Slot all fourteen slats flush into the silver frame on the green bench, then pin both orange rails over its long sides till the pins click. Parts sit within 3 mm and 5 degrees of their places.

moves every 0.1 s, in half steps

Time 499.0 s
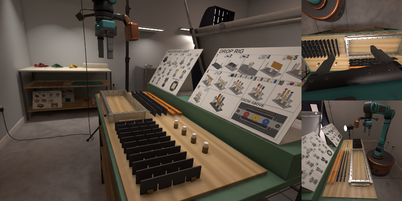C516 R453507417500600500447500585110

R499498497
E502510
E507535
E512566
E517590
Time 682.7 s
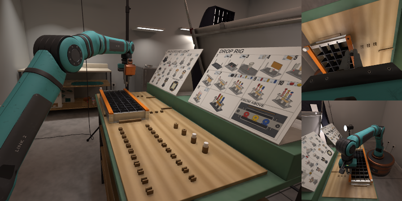C516 R460551520500600500593500537012

R476520540
R489512517
hold
hold
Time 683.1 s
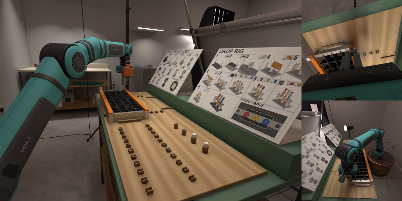C516 R456554528500600500593500537012

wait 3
R500496496
R500496494
hold
hold
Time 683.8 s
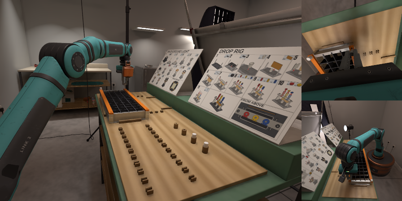C516 R456554527500600500593500537012

hold
R499500497
R498502499
R498508499
R499510497
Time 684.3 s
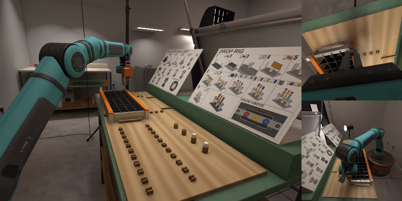C516 R456555527500600500593500537012

R500512496
R500512496
R501512498
R501514498
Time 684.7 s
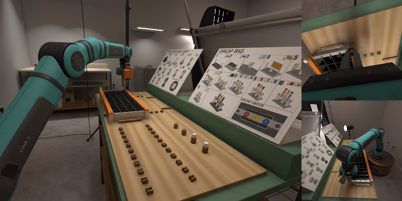C516 R456558527500600500593500537012

R499518497
R499522497
R499518497
R501520498
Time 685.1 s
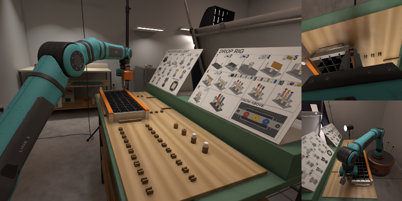C516 R456560527500600501593499537012

R501522498
R501522498
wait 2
R499508497
R499502497
R499498497
R499494497
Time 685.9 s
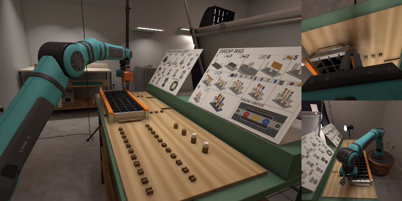C516 R456561527500600500593500537012

hold
hold
R501494496500500500516
hold
hold
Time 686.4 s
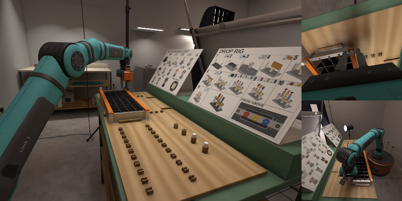C516 R456561527500600500593500537028

R499496497
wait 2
R503472493
R508452480
R527446448
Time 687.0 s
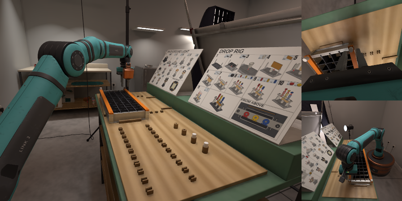C516 R457556525500600500593500537028

R544462414
R557478394
R558488385
R558494385
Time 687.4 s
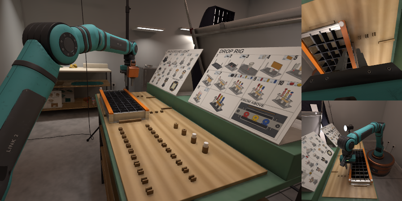C516 R467552507500600500593500537028

R560498386
R560496386
R560496386
R560496386
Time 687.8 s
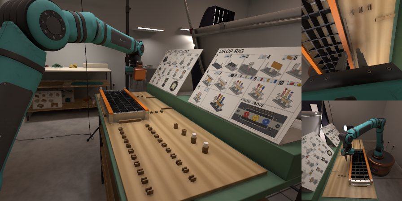C516 R478552486500600500593500537028

R561496384
R560496386
R560496386
R560496386
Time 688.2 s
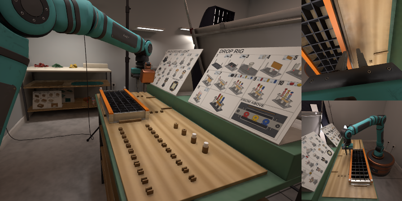C516 R490552466500600500593500537028

R560496386
R560496386
R560496386
R560496386
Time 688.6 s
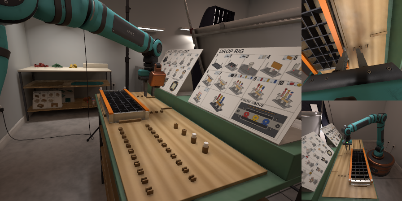C516 R501552445500600500593500537028

R560496386
R561498384
R561496384
R560496386
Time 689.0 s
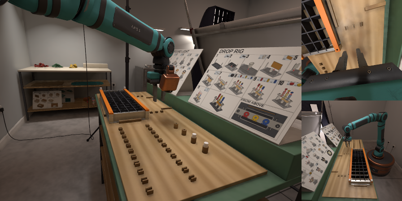C516 R512552424499600500593500537028

R560496386
R560498386
R560498386
R560498386
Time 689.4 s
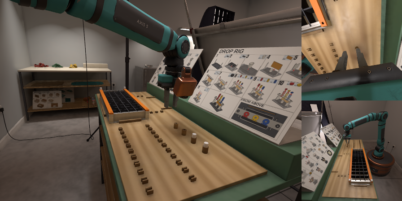C516 R523552404499600501593500537028

R560502386
R560506386
R559514390
R552524400
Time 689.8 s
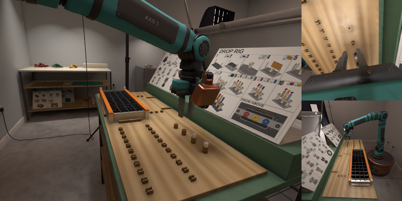C516 R534554383499600501593500537028

R544534416
R529538443
R517538468
R505524487
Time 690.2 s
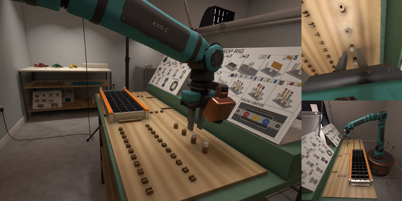C516 R540561373500600500593500537028

R500510496
hold
hold
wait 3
R497498501
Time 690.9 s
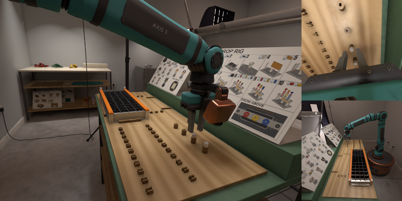C516 R540562373500600500593500537028

hold
hold
hold
R497510501
R497522501500498500500
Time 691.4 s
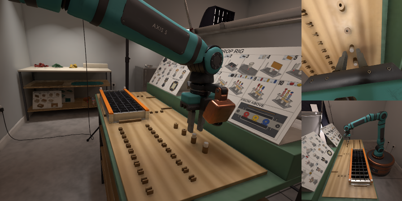C516 R539563373500600500593500537028

R500528500
R500524500
R498514499
hold
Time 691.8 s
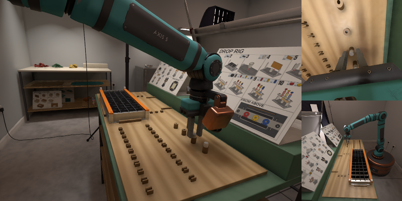C516 R540567374500600500593500537028

hold
R498498499501500498472
hold
hold
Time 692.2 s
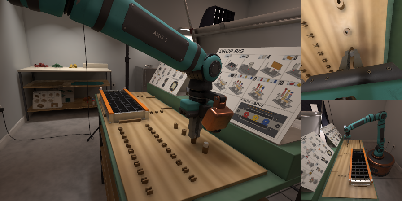C516 R539568374500600500593500537012

hold
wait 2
R500470500
R496442500
R477416508
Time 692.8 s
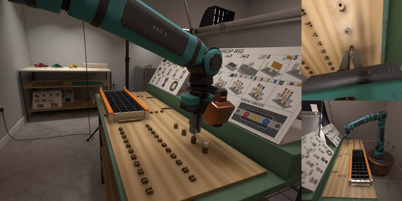C516 R539562374500600500593500537012

R452410517
R423428531
R399454541
R388480548
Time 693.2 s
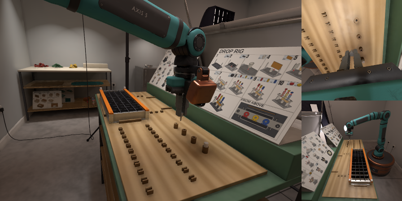C516 R525550380501600500593499537012

R383492550
R383496550
R381500549
R382498547
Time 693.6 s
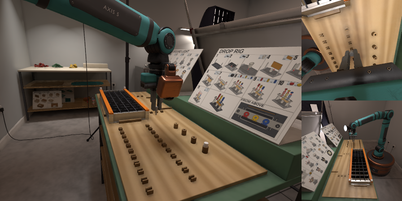C516 R506550388501600500593499537012

R382500547501502503500
R382498547
R383500550
R382500548
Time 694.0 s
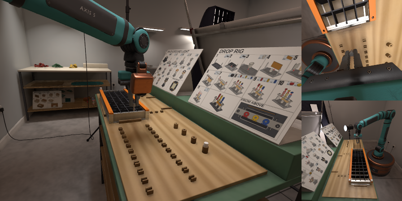C516 R482550398501600500593499537012

R384502549
R393506544
R406512538
R431520529
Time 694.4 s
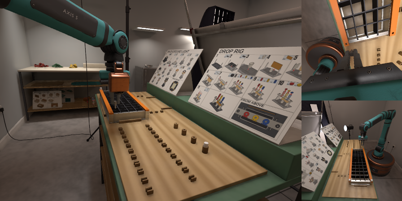C516 R465551405501600500593499537012

R454522518
R477516508
hold
hold
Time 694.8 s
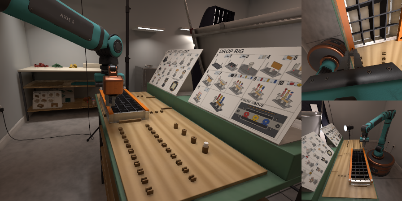C516 R459554408500600500593500537012

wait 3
R501498498
hold
hold
R499498497
hold
hold
R501500498
R501504496
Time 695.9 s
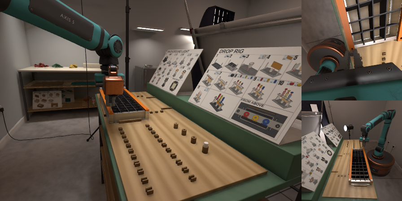C516 R460555408500600500593500537012

R501508496
R501510498
R501512498
R499514497
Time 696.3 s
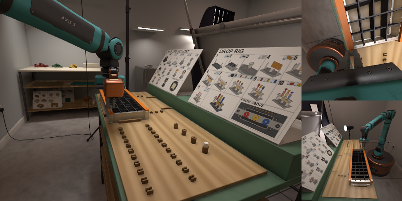C516 R460557408500600500593500537012

R497514497
R499516497
R499518497
R499518497
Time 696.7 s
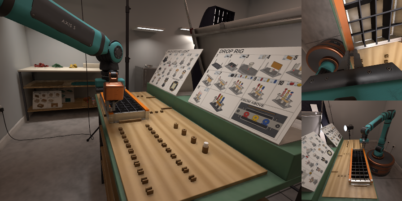C516 R460560408500600500593500537012

R499516497
R499520497
R499520497
R499518497
hold
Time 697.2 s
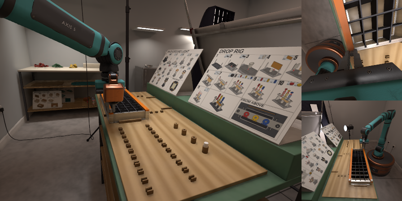C516 R460561408500600500593500537012

hold
R499510497
R499502497
R499498497
R499496497
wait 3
R499494497500500500516
hold
